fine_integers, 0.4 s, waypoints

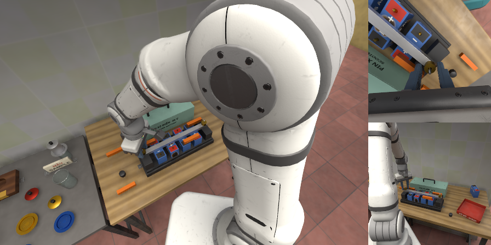R 268 352 858, 1 0 -100, -100 7 -1, 29. Base. Head 8 53. Camera -3 160 1410, 60 9 -79, 14 -99 0
26818,35220,85752,-21344,22949,-10,2913,0,0,0,1410,9171

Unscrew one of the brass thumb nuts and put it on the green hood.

26752,35196,85796,-22500,21839,-10,13,21,0,0,1387,9160
